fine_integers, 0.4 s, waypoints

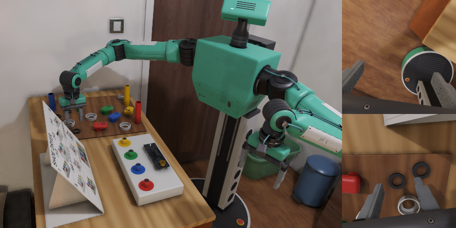R 608 -464 100, -2 0 -100, 97 -25 -2, 50. L 453 397 281, 0 0 -100, 0 -100 0, 110. Base. Camera 1152 627 833, -65 -58 -49, -70 70 11
60763,-46368,10049,-24734,-19206,318,4987,45343,39711,28071,-31372,15,59,11000,0,0,0

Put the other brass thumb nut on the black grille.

63754,-56882,8690,-19886,-24127,192,4987,45349,39708,28070,-31376,14,76,11000,0,12,3
